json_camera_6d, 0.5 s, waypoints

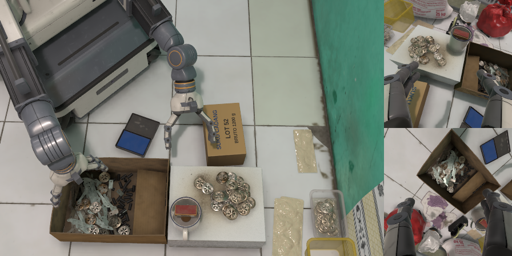R -290 143 1114, 0 44 90, 72 -62 30, 126, tips 0 -75 146, 12 74 147, -12 74 147. L -5 37 1256, 9 96 28, -97 15 -19, 112, tips 0 65 145, 12 -64 146, -12 -64 146. Camera 1388, 0 -44 -90
{"right": {"position": [-0.290, 0.143, 1.114], "rotation": [-0.694, -0.647, 0.315, 0.720, -0.625, 0.303], "gripper": 0.126, "thumb": [0.000, -0.075, 0.146], "index": [0.012, 0.074, 0.147], "middle": [-0.012, 0.074, 0.147]}, "left": {"position": [-0.005, 0.037, 1.256], "rotation": [0.227, 0.252, -0.941, -0.970, 0.149, -0.195], "gripper": 0.112, "thumb": [0.000, 0.065, 0.145], "index": [0.012, -0.064, 0.146], "middle": [-0.012, -0.064, 0.146]}}

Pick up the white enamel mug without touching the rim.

{"right": {"position": [-0.290, 0.143, 1.114], "rotation": [-0.694, -0.647, 0.316, 0.720, -0.624, 0.303], "gripper": 0.126, "thumb": [0.000, -0.075, 0.146], "index": [0.012, 0.074, 0.147], "middle": [-0.012, 0.074, 0.147]}, "left": {"position": [-0.018, 0.164, 1.241], "rotation": [-0.014, -0.133, -0.991, -1.000, -0.017, 0.017], "gripper": 0.112, "thumb": [0.000, 0.065, 0.145], "index": [0.012, -0.064, 0.146], "middle": [-0.012, -0.064, 0.146]}}
